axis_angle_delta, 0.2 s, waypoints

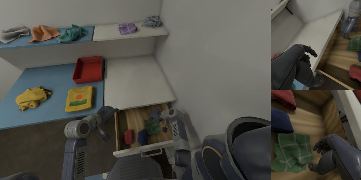R 391 -232 639, 6 -15 -99, 62 78 -8, 37, tips 15 21 124, 21 73 126, 4 73 126, -13 74 122, -28 76 109. L 370 69 843, 14 -11 -98, -76 63 -18, 42, tips 12 -8 125, 21 -88 125, 6 -44 68, -10 -41 61, -21 -40 55. Base. Head -10 52. Camera 105 -22 1426, 61 -10 -79, -17 -98 -1

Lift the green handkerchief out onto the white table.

right position: 0.4 0.3 -0.1; rotation: 0.06 -0.07 1.00 7.5; gripper: 3.7; thumb: 0.0 0.1 0.0; index: 0.0 0.0 0.0; middle: 0.0 0.0 0.0; ring: 0.0 0.0 0.0; little: 0.0 0.0 0.0
left gripper: 4.2; thumb: 0.0 0.0 0.0; index: 0.0 0.0 0.0; middle: 0.0 0.0 0.0; ring: 0.0 0.0 0.0; little: 0.0 0.0 0.0
base: 0.0 0.0 0.0
